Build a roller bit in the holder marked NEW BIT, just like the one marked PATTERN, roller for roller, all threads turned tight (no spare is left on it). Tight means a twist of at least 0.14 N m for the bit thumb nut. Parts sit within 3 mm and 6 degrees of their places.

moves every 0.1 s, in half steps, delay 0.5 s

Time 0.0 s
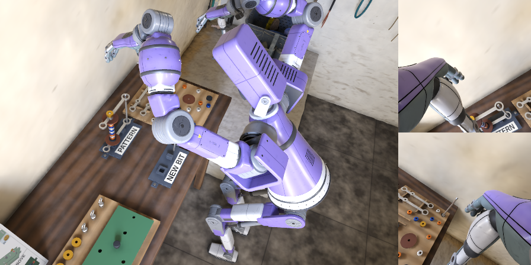C551 R539707537500600500407500537096t515488623i521606624m504606625r487607622e631681549 L466691465500600500593500463096t515512623i521394624m504394625r487393622e506687398

hold
R500496500 L500496500
R502484500e502486498 L502484500e492502510
R502470500e503470497 L502468500e487498517
R500460500500500502500e505458495 L502458500e492484518
R500452500e503454493 L502450500500500502500e499474521
R502446500e502454491 L502446500e500470520
R502452500e503456493 L500454500e502470518
R502458500e503458495 L500460500e503468514
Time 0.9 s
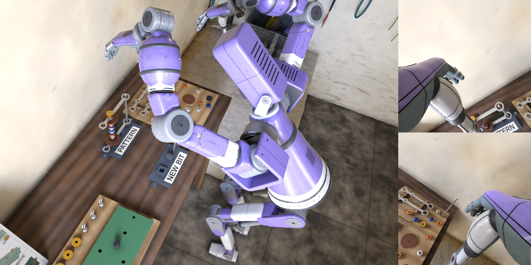C551 R539703537500600500407500537096t515488623i521606624m504606625r487607622e631677549 L467687465500600500593500463096t515512623i521394624m504394625r487393622e505686400

R500464500e503460497 L500462500e502468510
R500462500e503458497 L502462500e504468507
R500460500e503456495 L502460500e504468509
R500460500e505456495 L500460500e504466509
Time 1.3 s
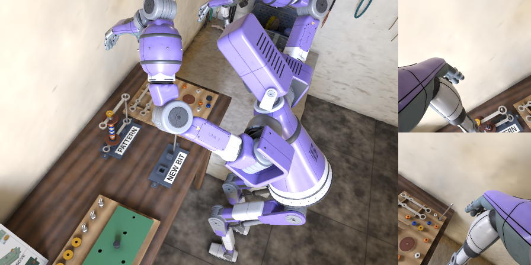C551 R540692537499600500407499537096t515488623i521606624m504606625r487607622e632667547 L467676465499600501593501463096t515512623i521394624m504394625r487393622e505680404

R500460500e505454495 L500460500e506466509
R500462500e505454497 L500462500e506468509
R500462500e503452497 L498462500e507468513
R498466500e503452497 L496468501e507472513
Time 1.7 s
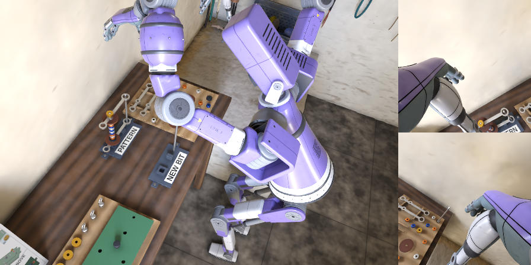C551 R540683537499600500407499537096t515488623i521606624m504606625r487607622e633658546 L467667465499600501593501463096t515512623i521394624m504394625r487393622e506673406

R496476501e503452497 L496480501500500498500e504480509
R496494501500500498500 L495498503e500498508
R496504501 L495506503e498508509
hold
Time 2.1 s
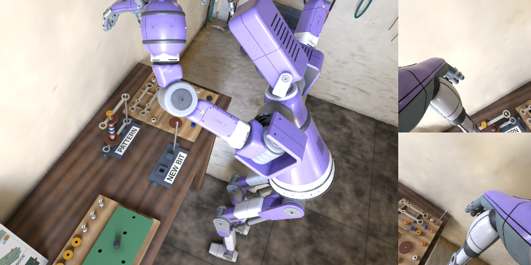C551 R540675537499600500407499537096t515488623i521606624m504606625r487607622e633648545 L467658465499600501593501463096t515512623i521394624m504394625r487393622e507665408

hold
hold
hold
L500500500 B499503500
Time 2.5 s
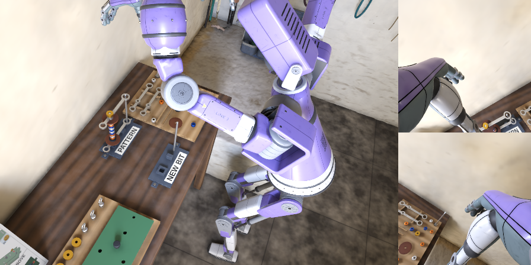C551 R539673537501600500407501537096t515488623i521606624m504606625r487607622e633641545 L466657465500600500593500463096t515512623i521394624m504394625r487393622e507664410

B496508502
B492516503
L502498491500500500500 B488523504
B485528505
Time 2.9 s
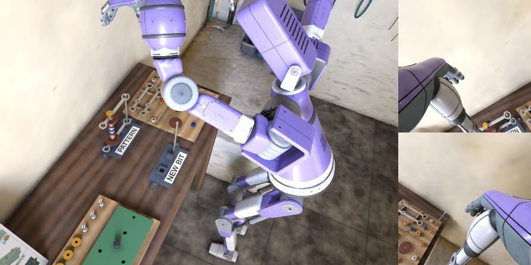C551 R539672537500600500407500537096t515488623i521606624m504606625r487607622e633642545 L466656465500600500593500463096t515512623i521394624m504394625r487393622e508664411

L501498494 B484531506
B483532506
B484531505
B485529505
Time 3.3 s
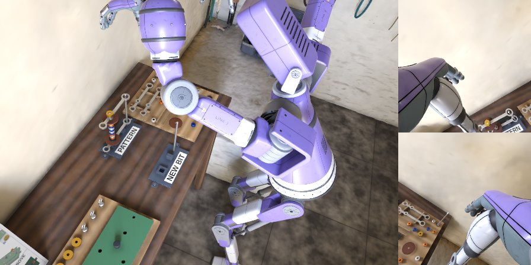C551 R539672530500600500407500536096t515488623i521606624m504606625r487607622e633642538 L467656458500600500593500464096t515512623i521394624m504394625r487393622e508664403

B488524504
B491517503
B495510502
hold
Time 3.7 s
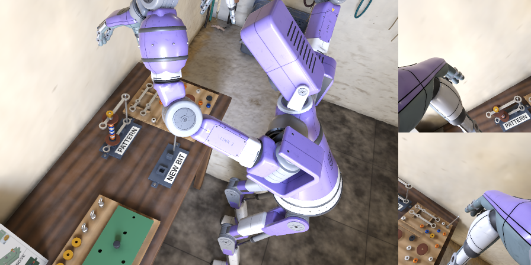C551 R539672511500600500406500534096t515488623i521606624m504606625r487607622e633642523 L468656437500600500594500466096t515512623i521394624m504394625r487393622e511664386

hold
hold
hold
hold
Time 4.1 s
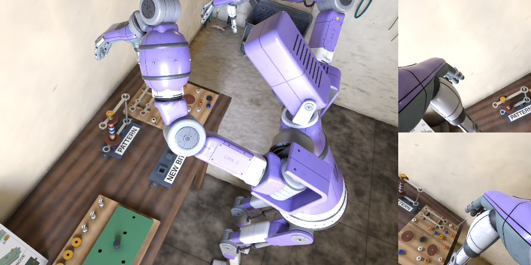C551 R539672502500600500406500533096t515488623i521606624m504606625r487607622e633642514 L469656428500600500594500467096t515512623i521394624m504394625r487393622e512664375

hold
hold
hold
R500500502
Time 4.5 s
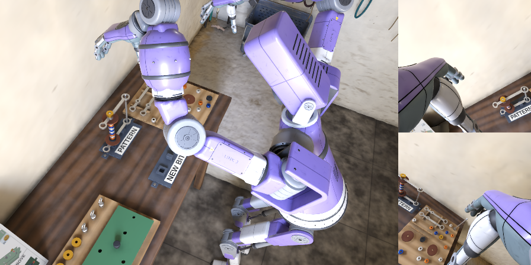C551 R539672504500600500406500533096t515488623i521606624m504606625r487607622e633642514 L469656429500600500594500467096t515512623i521394624m504394625r487393622e512664376

R503500512498504502500
R509504533497510505500
R517510558495516507500
R524518579492522510500e534548525
R528534596489526513500e540566532
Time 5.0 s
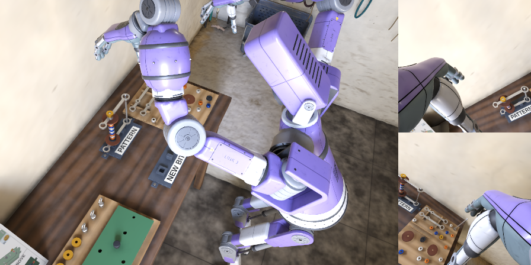C551 R539672503500600500406500533096t515488623i521606624m504606625r487607622e633642514 L469656429500600500594500467096t515512623i521394624m504394625r487393622e512664375

R527550601485528514500e535586539
R521568592484528512500e523596540
R507584578483524508500
R488594558483518506500e492606537
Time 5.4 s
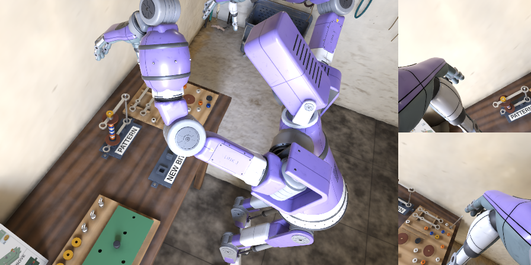C551 R542674515494600496410497544096t515488623i521606624m504606625r487607622e638649518 L469656428500600500594500467096t515512623i521394624m504394625r487393622e512664375

R469600536485514505500e472604533
R455594510489508505500e459594530
R444584490490502502500e448588524
R440564479494498501500e442568517
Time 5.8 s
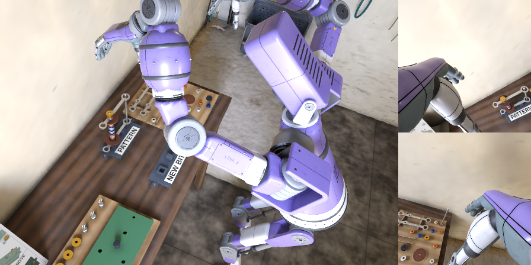C551 R546688534484598486421496561096t515488623i521606624m504606625r487607622e644670527 L469656429500600500594500466096t515512623i521394624m504394625r487393622e512664375

R445552473498496500500e445550510
R457532473500496502500e458532505
R473520479e472520502
R488508490e488508501
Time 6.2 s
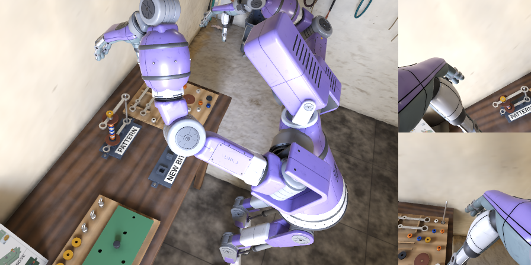C551 R537708537479595477425500566096t515488623i521606624m504606625r487607622e636691533 L469656429500600500594500466096t515512623i521394624m504394625r487393622e512664375

hold
R500500500500498500500
hold
hold
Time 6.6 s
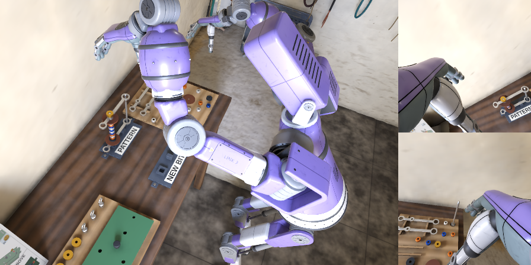C551 R527716532479595475424500564096t515488623i521606624m504606625r487607622e626699534 L469656428500600500594500467096t515512623i521394624m504394625r487393622e512664375

R500500500
Ri501500500r500492501
Ri502500500m501500500r500462496
Ri502500500m502500500r502438471
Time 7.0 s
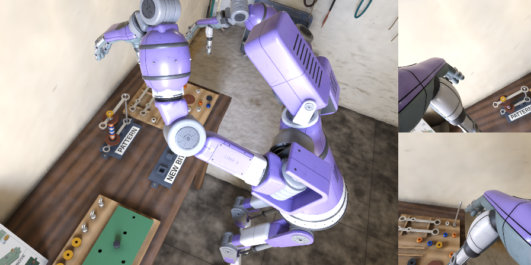C551 R526717532479595475423500564096t515488623i521606624m504606625r487607622e626699534 L469656428500600500594500467096t515512623i521394624m504394625r487393622e512664375

Rm502500500r502448450
Rr503475455
Rr501496475
hold
Rr500501496
R493506506t500505501i500491501m500494500 L501508494500504500500
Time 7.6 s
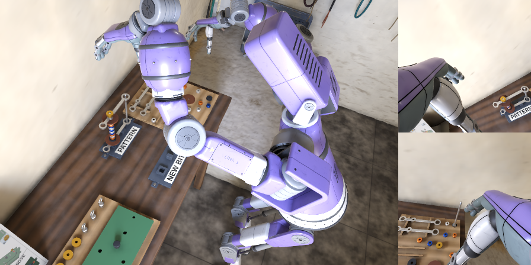C551 R526717532479595475423500564096t515488623i523605624m505606625r488551604e626699534 L469656428500600500594500467096t515512623i521394624m504394625r487393622e512664375

R479514515t500511501i500486501m500489500 L502522481500510500500e490520463
R466522522t500511501i501487500m500488500 L500540463500518500500e486530429
R461526525t500513500i501489500m500488500 L500560445500528500500e486540403
R457532526t500512500i500488500m500488500 L504574434500534498500e496548382
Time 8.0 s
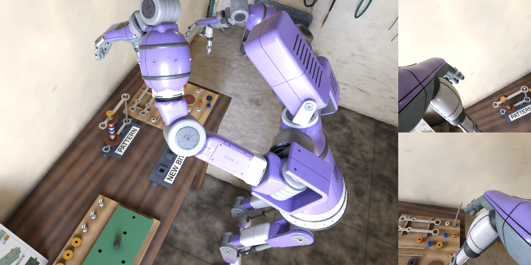C551 R526717532479595475423500564096t515488623i523606624m506606625r490540568e626699534 L469656428500600500594500467096t515512623i521394624m504394625r487393622e512664375

R452534531t500512500i500487500m500488500 L507574431502536498500e507548384
R449542536t500512500i500488500m500488500 L507576431502538498500
R447552537t500511500i500488500m500488500 L503580432500538498500
R449556536500502502500t500510500i500489500m500488500 L503580432500536500500
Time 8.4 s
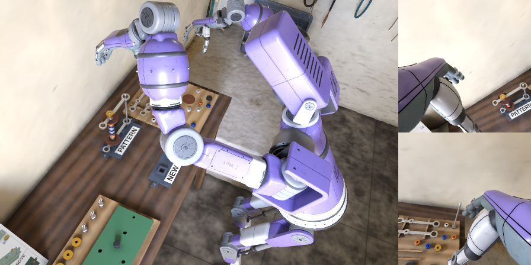C551 R521720535480595475423500564078t515499624i524590625m506594625r490541566e619705534 L469663423499600500590501457096t515512623i521394624m504394625r487393622e509670362

R450560534t500509500i500495500m500489500 L505578431500536500500
R456562530t500509500i500496500m500495500 L507578429500538498500
R459566530t500503500m500496500 L505578429500538498500
R463570527t500504500 L503578432502536500500
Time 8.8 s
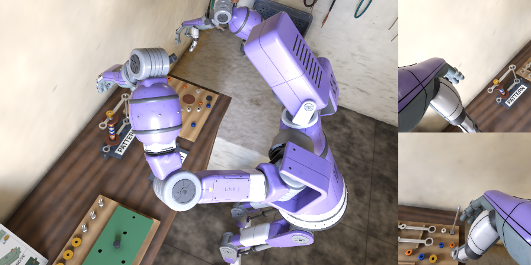C551 R511729542480595475423501564047t515514624i524575625m506579625r490541566e609711533 L470679408500600500575500434096t515512623i521394624m504394625r487393622e511683339

R466570522t500505499i499497499m500496499r500500499 L503578432500536500500
R470566521t500502500i499500500m500499500 L505578431500536498500
R475558518i500501500 L504572438500534498500
R482550512m500501500 L502560446500530500500
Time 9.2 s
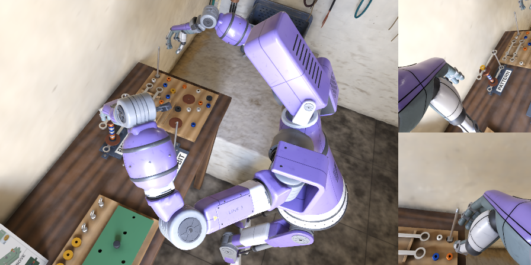C551 R500742550479594474423500564026t515526624i524566625m506567625r490541566e599717530 L471697392500600500553500415096t515512623i521394624m504394625r487393622e519695323

R488540509 L503544460500522500500
R491524506r500500501 L501526477498512500500
hold
R500502500
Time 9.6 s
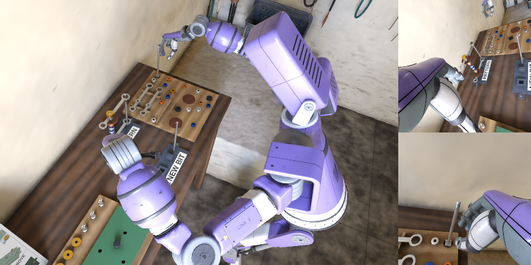C551 R493757555479594474423500564021t515529624i523564625m506564625r490541566e591721526 L472714378500600500529500404096t515512623i521394624m504394625r487393622e527702313

hold
L502500500
hold
hold
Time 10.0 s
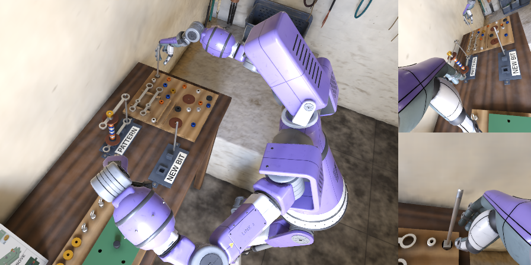C551 R490764556479594475423500564022t515528624i524565625m506565625r490540566e588723524 L473722370500600500515500401096t515512623i521394624m504394625r487393622e530703311

R492506492
R484512483
R481514478
R485512481
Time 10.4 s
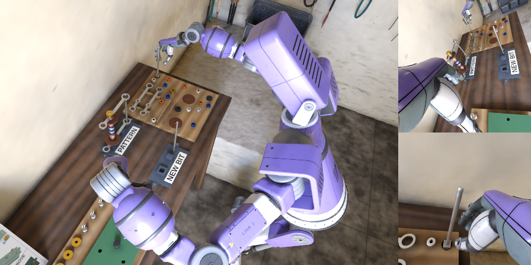C551 R491764556479594475423500564022t515528624i524565625m506565625r490541566e589723524 L473722370500600500515500401096t515512623i521394624m504394625r487393622e530703311

R491508488e495496497
Re498494500
hold
hold
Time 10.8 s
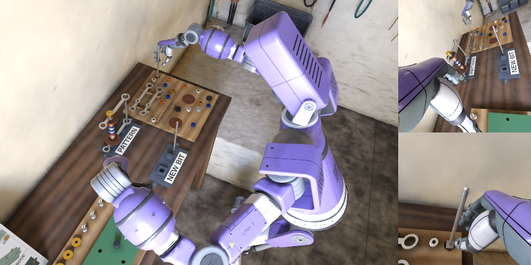C551 R488766554479594475423500564022t515528624i524565625m506565625r490541566e587724522 L473722370500600500515500401096t515512623i521394624m504394625r487393622e530703311

Rt500503500i500498500m500498500
Rt500505500i500496500m500496500
Rt500505500i500495500m500496500
Rt500505500i500495500m500495500
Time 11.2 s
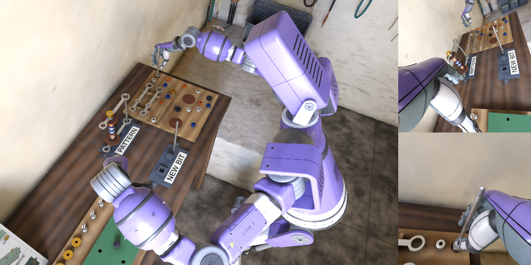C551 R487767552479594475423500564022t515528624i524565625m506565625r490541566e586724522 L473722370500600500515500401096t515512623i521394624m504394625r487393622e530703311

Rt500505500i500495500m500496500
Rt500505500i500495500m500495500
Rt500505500i500495500m500495500
Rt500505500i500495500m500495500
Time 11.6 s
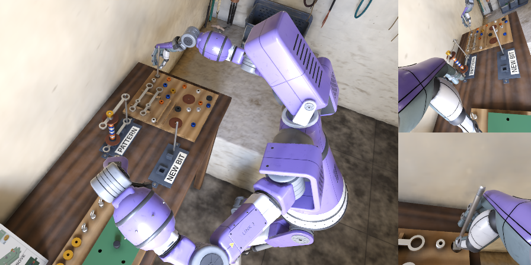C551 R487767552479594475423500564015t515532625i524562625m506562625r490541566e586724522 L473722370500600500515500401096t515512623i521394624m504394625r487393622e530703311

R500498500i500495500m500495500
R500480500t500503498i500499499m500499499r500500499
R500460492t500507497i499498498m500498498r500500497
R500448461504500501500
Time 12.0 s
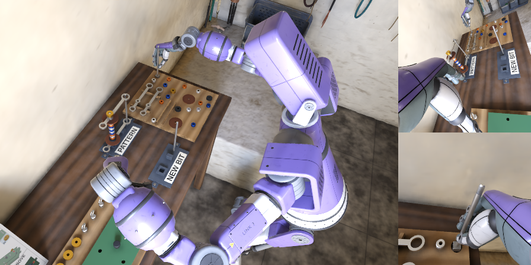C551 R487767552479594475423500564003t515538625i524556626m506556625r490541566e586724522 L473722370500600500515500401096t515512623i521394624m504394625r487393622e530703311

R503450430506500501500t501507498i499497499m500497499r500500497
R504456409506500501500r500500497
R504462397508500500500i499496499r500500497
R501464395509500502500m500496498r500500497
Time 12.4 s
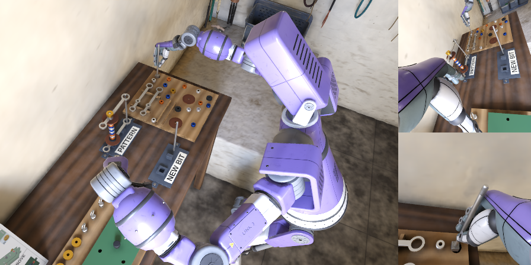C551 R487761550479595475424499564000t515540624i524554625m506554625r490541564e587723523 L473722370500600500515500401096t515512623i521394624m504394625r487393622e530703311

R501464395509498502500
R503466395508498500500e480502492
R503464393508500500500r500501499e471500488
R501464395509500502500e461502480
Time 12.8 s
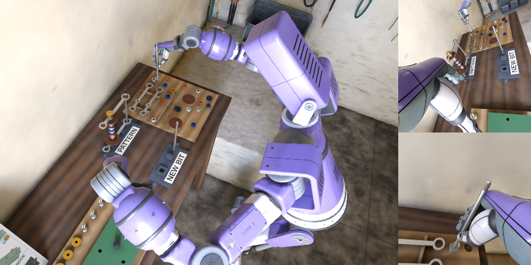C551 R487753533478596481424495565000t515540624i524554625m506554625r490541561e591723524 L473722370500600500515500401096t515512623i521394624m504394625r487393622e530703311

R501464395509500502500e453502474
R503464393508498500500
R503464395508498500500
R505466394509500502500
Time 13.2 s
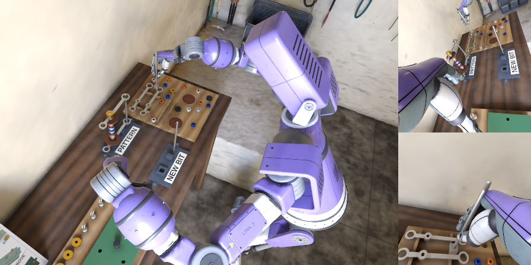C551 R488745510476596488424489564000t515540624i524554625m506554625r490541559e587724522 L473722370500600500515500401096t515512623i521394624m504394625r487393622e530703311

R507472394506500501500
R513480393504500501500e439496448
R520486395504500501500e443496445
R525494394e447502438 L500500500
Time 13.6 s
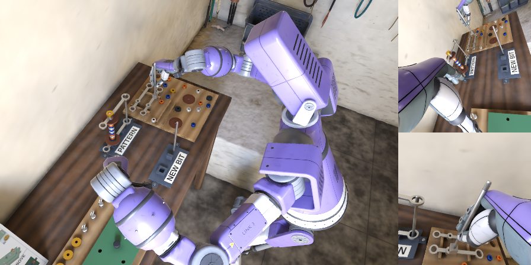C551 R488737487475597494424484563000t515540624i524554625m506554625r490542559e576725515 L473722370500600500515500401096t515512623i521394624m504394625r487393622e530703311

R527498393e449478448
R529502393e446422469
R532506396e444390471
R533514400e446400453
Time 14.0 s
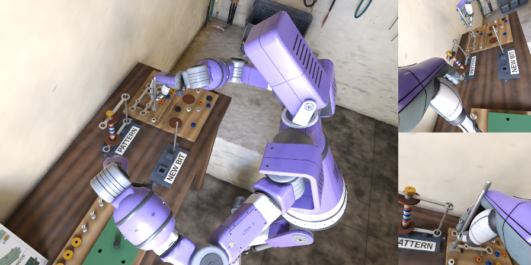C551 R491733464473596499424480562000t515540624i524554625m506554625r490542559e562725504 L473722370500600500515500401096t515512623i521394624m504394625r487393622e530703311

R530526405500500498500e455428436
R524550415e465454434
R516572433e475472442
R505588458e484488454
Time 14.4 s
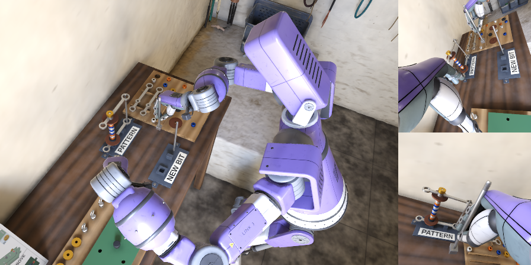C551 R497733440473596499424479562000t515540624i524554625m506554625r490542559e550711495 L473722370500600500515500401096t515512623i521394624m504394625r487393622e530703311

R499590478e493510471
R497574488e498526484
R499548494
R500524498
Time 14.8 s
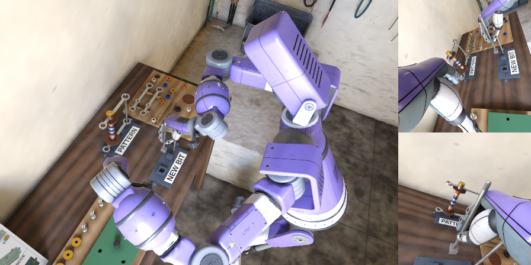C551 R503744422473596500424479562000t515540624i524554625m506554625r490542559e542700481 L473722370500600500515500401096t515512623i521394624m504394625r487393622e530703311

hold
R500500500
hold
hold
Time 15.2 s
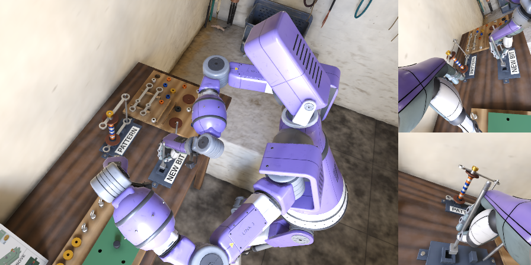C551 R502760418474597500424480562000t515540624i524554625m506554625r490542559e541704476 L473722370500600500515500401096t515512623i521394624m504394625r487393622e530703311

R503500497503500503500
R505502497506500507500
R505502497508498506500
R503502497508498508500e500512490
R503502497508500508500
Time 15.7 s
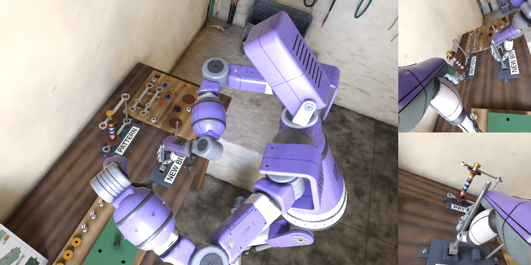C551 R502761418474596499424480562000t515540624i524554625m506554625r490542559e541704476 L473722370500600500515500401096t515512623i521394624m504394625r487393622e530703311

R505504497508500508500e502520489
R504502499508500508500
R504502499506500507500e503518493
hold
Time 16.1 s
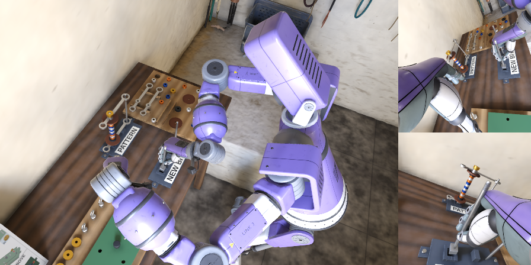C551 R503761418468595504425473560000t515540624i524554625m506554625r490542559e541706474 L473722370500600500515500401096t515512623i521394624m504394625r487393622e530703311

R502500500
hold
hold
R500504498
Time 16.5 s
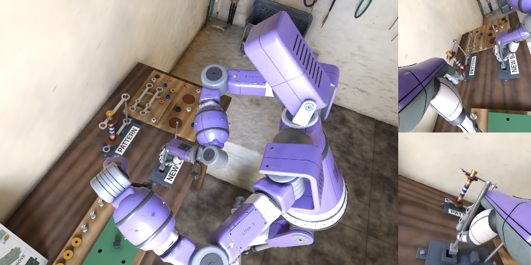C551 R503762418463592509427465559000t515540624i524554625m506554625r490542559e541709471 L473722370500600500515500401096t515512623i521394624m504394625r487393622e530703311

R500508498e504514501
R500510500502498500500e505520503
R500508502e505520505
R500506500e505518503
R502502498e506516501
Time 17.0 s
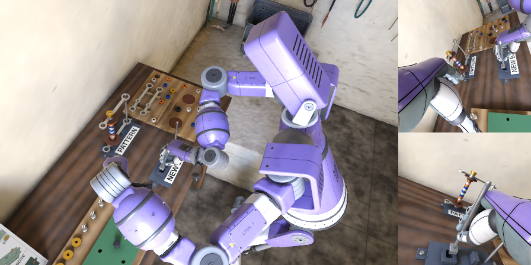C551 R504762417463592509427465559000t515540624i524554625m506554625r490542559e541710471 L473722370500600500515500401096t515512623i521394624m504394625r487393622e530703311

R503502495e506516499
R503500493e503514497
R501500496498500498500
R498498502493500497500
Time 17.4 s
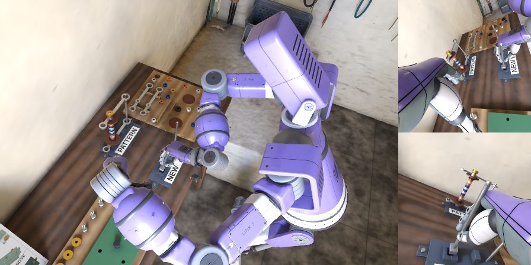C551 R504764417463592510426464558000t515540624i524554625m506554625r490542559e543714472 L473722370500600500515500401096t515512623i521394624m504394625r487393622e530703311

R497498507489500496500e502492518
R498500509489500496500
R496500509489500496500
R496502509488500494500
